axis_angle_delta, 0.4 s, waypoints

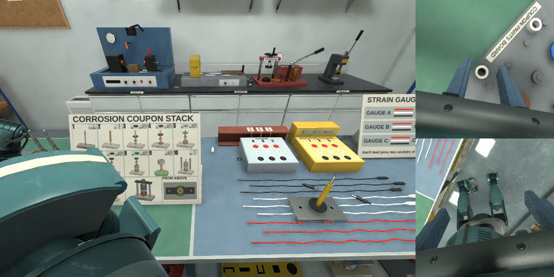R 335 -111 449, 0 0 -100, 0 -100 0, 110. L -114 796 66, -49 12 -86, 25 97 -1, 38. Base. Head 44 34. Camera 93 61 502, 60 57 -56, 69 -72 0

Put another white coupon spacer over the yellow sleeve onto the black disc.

right position: 0.0 0.0 0.0
left position: 0.2 0.0 -3.8
base: 0.0 0.0 0.0
